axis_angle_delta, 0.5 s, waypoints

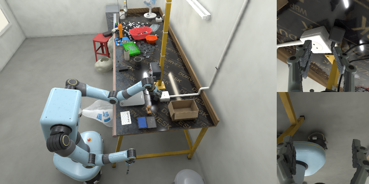R 465 -241 438, -24 0 -97, 0 -100 0, 104. L 780 173 842, 46 22 -86, -81 51 -30, 45. Camera 538 -746 1871, 6 68 -73, 99 -10 -1

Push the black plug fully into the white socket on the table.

right position: 0.0 0.0 0.0
left position: -2.2 -0.4 -4.9; rotation: -0.43 0.90 -0.10 19.5
